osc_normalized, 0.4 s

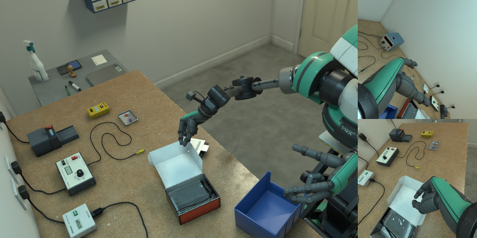R 570 -341 1020, 60 31 -74, 9 -94 -32, 0, tips 16 36 123, 17 54 124, 6 44 74, -10 40 65, -21 39 59. L 539 129 1272, 58 -81 -10, -77 -59 24, 96, tips 15 12 123, 23 -106 124, 6 -106 125, -10 -40 67, -21 -39 60. Camera 967 457 1862, -34 -69 -63, -85 52 -11

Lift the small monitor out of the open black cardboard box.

[0.165, 0.379, -0.176, -0.201, 0.348, -0.081, 0.91, -0.010, -0.061, 0.022, -0.013, 0.076, 0.023, 0.000, 0.001, 0.016, 0.000, -0.001, 0.018, 0.002, -0.003, 0.016, 0.000, 0.001, 0.000, 0.000, 0.000, 0.000, -1.00, 0.000, 0.000, 0.000, 0.000, 0.000, 0.000, 0.000, 0.000, 0.000, 0.000, 0.000, 0.000, 0.000, 0.000, 0.000]
